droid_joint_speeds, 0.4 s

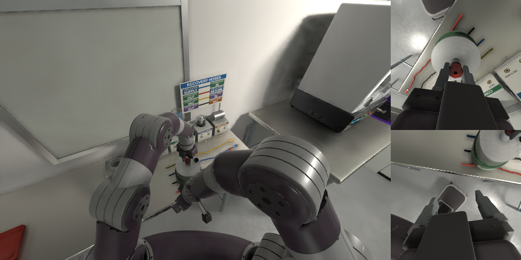R joints -49 -2 33 125 3 5 -3, 271 54 197, 21 25 -95, 76 -65 0, 91. L joints -17 35 20 83 0 42 166, 490 59 159, 0 0 -100, 51 86 0, 32. Torso joints 832. Base. Camera 25 3 823, 73 2 -69, 3 -100 0

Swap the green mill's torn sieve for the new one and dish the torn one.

[0.00, 0.00, 0.00, 0.00, 0.00, 0.00, 0.00, 0.03, 0.01, 0.01, 0.00, -0.01, 0.02, 0.01, 0.00, 0.55, 0.000, 0.000, 0.000, 0.000]
